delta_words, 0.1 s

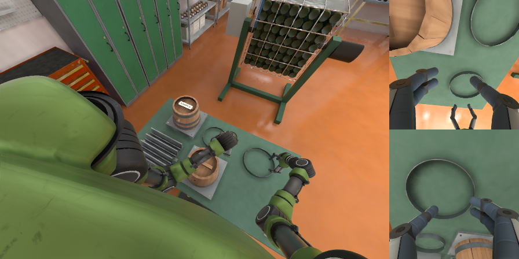R 522 886 244, -20 98 4, -17 1 -98, 59, tips 0 -38 145, 12 37 147, -12 38 146. L 219 771 310, 18 98 -7, 43 -1 90, 59, tips 0 38 145, 12 -37 146, -12 -38 147. Base. Camera 1004, 0 86 51, 100 0 0

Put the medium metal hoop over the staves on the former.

R right 56 up 10 near 2 cw 3 open 1t500499500i500501500m500501500 L right 73 down 44 away 20 cw 4 open 1t500500500i500499500m500499500 B500500500
